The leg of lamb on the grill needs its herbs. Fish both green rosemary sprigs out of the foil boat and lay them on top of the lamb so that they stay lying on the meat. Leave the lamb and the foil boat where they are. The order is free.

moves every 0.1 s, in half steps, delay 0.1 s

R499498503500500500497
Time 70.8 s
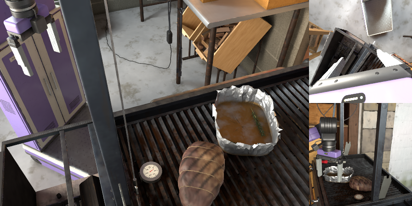C545 R414628422500600500546500589110e494579442

R513502501
R532508499500500500491
R559514496e553498535
R583522493500500500494e572494554
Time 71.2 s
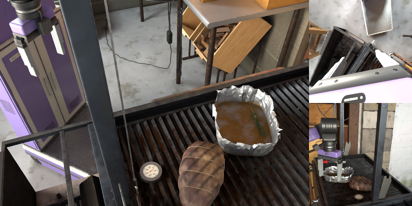C545 R421630422500600500546500589101e500580445

R597528493e575512557
R602528493500500500493e575530557
R603528492
R603528492500498500494e565528563
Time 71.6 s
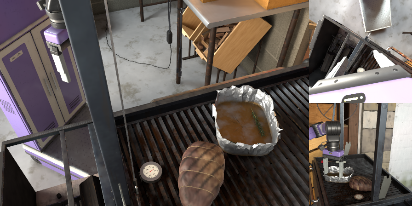C545 R442636420499600500546500589088e517585458

R603530492e557518566
R602530493499500498494e552522564
R601528491499500498500e544526560
R602528490499500498493e538506564
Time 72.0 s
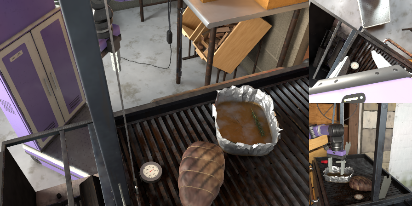C545 R465643418499600500545500589076e529591472

R603528492e534496566
R603528492499498498494e530508559
R602528490e525524548
R602530490500500500494e521528541
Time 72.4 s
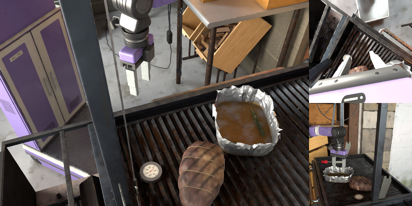C545 R488650415500600500544500590063e536593485

R602528493e518522540
R602530493499500498493e514524534
R602528490e512522530
R601528491499498498494e508520521
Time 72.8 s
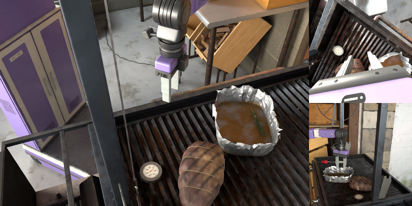C545 R510657413499600500545500589050e539598493

R601528491e507520519
R602530490499500498494e505518511
R601530491e503520505
R601532491499500498494e501518502
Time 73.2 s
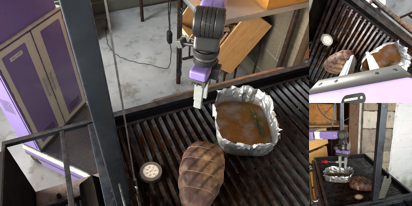C545 R533664411499600500544500590038e540603496

R596540492e499518491
R593548491
R582560491
R566576492
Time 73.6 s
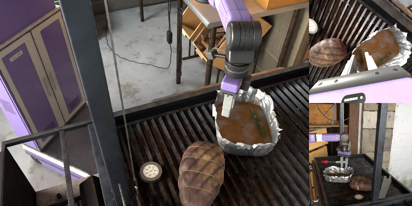C545 R553675410499600500544500590032e540609494

R541582493
R517582497501498497500e494538490
R501568497
R496550498
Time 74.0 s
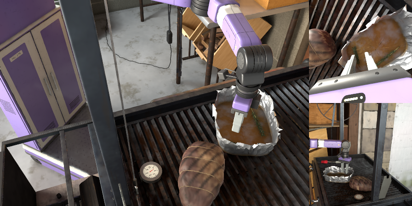C545 R559693409500600501544500590032e538618491

R497530499
R498510501
hold
hold
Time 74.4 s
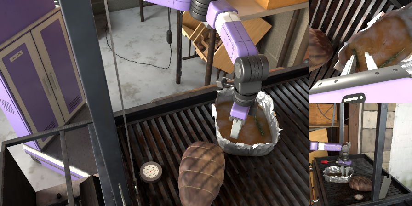C545 R559697409500600500544500590032e538620491

hold
hold
hold
R498494501
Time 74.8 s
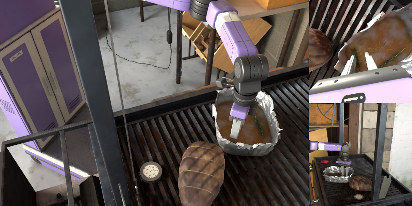C545 R559697409500600500544500590032e538620491

hold
hold
R496498498
R491506489
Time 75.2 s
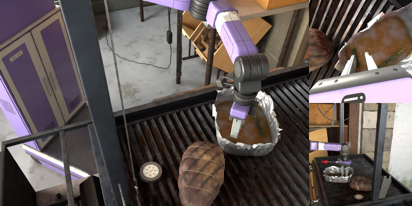C545 R559697409500600500544500590032e538620491

R486516481
R486526481
R488528484
R493526493
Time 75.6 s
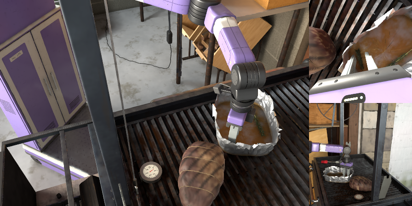C545 R556702405500600500543500590032e536623487

R496520498
hold
R500500500
R500498500500500500497
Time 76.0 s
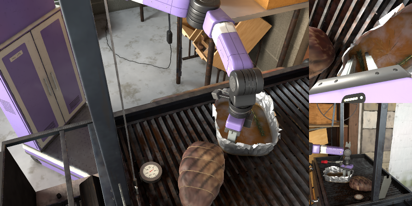C545 R556705404500600500544500590032e535625486

hold
hold
R498496501500500500497
hold
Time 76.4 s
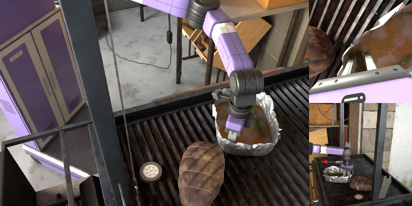C545 R556705404500600501544500590026e535625486

R498496501500500500497
hold
R498498501500500500497
hold
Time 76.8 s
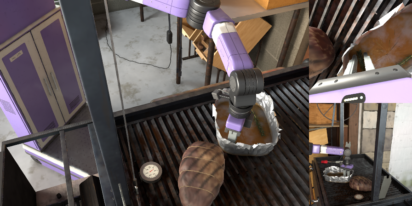C545 R556705404500600501544500590020e535625486

R498496501500500500497
R500496500
hold
R498494501
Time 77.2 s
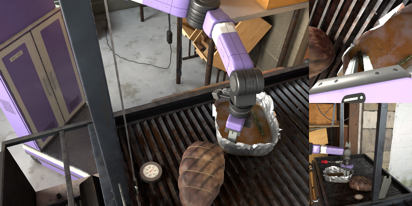C545 R556705404500600501543500590018e535625486

R498478501500500500497e503484505
R498458501500500500496e506472506
R500432500500500500509e507462507
R497414499500500500497e508454505
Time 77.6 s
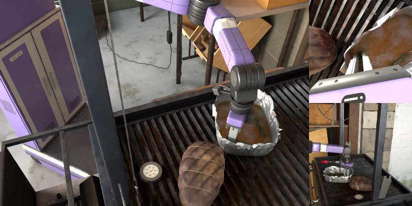C545 R556699404500600500544500590016e536622486

R496404498500500500496
R495410496500500500509
R486434485500500500509
R479460478500500500509
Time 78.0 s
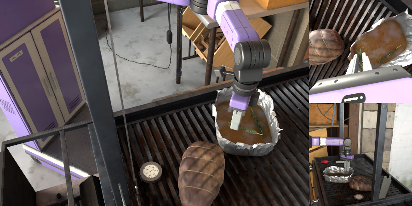C545 R555679403500600500544500590015e537611486

R484480482
hold
R498498501
hold
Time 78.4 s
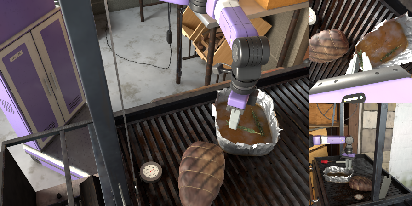C545 R553677400500600500543500590015e536610484

hold
hold
R489496490500522500500
R480494479500544500500e492494479
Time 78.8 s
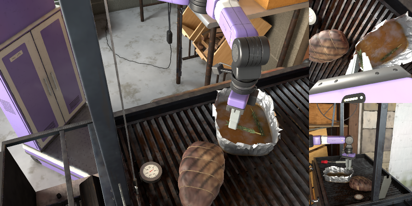C545 R552677400500600500549500587015e536610483

R474494474500554500500e490492476
R474494474500556500500e489496474
R476496473500558500500e487494472
R476492473500558500500
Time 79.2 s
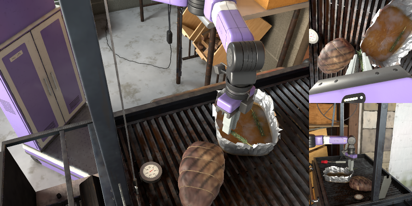C545 R547677394500600500581500559015e533609478

R475492475499558498500
R474494474499556498500
R474496474500556500500
R474496474500558500500
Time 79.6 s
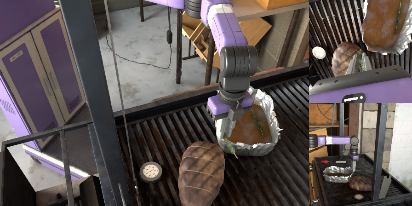C545 R542676388500600500598500520015e531609472

R474496474500558500500e484496475
R474500474500556500500e483496473
R474504474500548500500e482502471
R477512474500536500500e481508474
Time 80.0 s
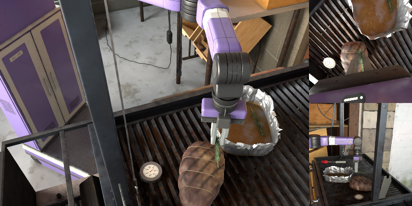C545 R536677382500600501598500479015e527609466

R480518479499520498500e486510478
R486526485e491512489
R491528494
R497518499498500501513
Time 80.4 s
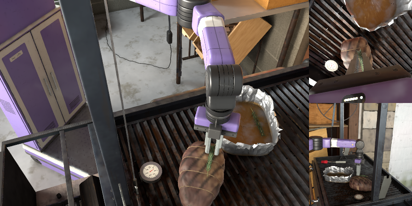C545 R533682378501600500596500471015e524611463

R499510503
hold
R498496501500500500500
hold
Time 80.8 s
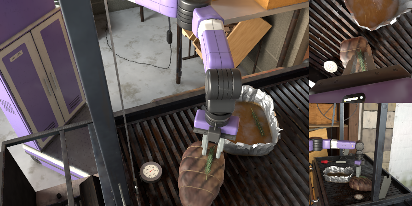C545 R533684378500600500595500470028e524612463

hold
R501476502
R507456507
R525448529500496500500
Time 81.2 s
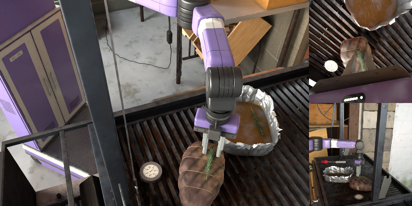C545 R534679379500600500595500470028e525610464

R547454553500490500500
R565468566500486500500e539482558
R570484574500486500500e538488564
R571494576501486502500e532494567
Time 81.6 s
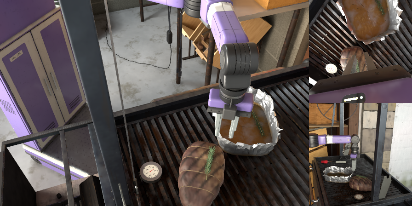C545 R547673392500600500598500479028e533606476

R572498578501486502503
R574498577500486500500
R574498577502486499500
R571498576502486499500e519498557
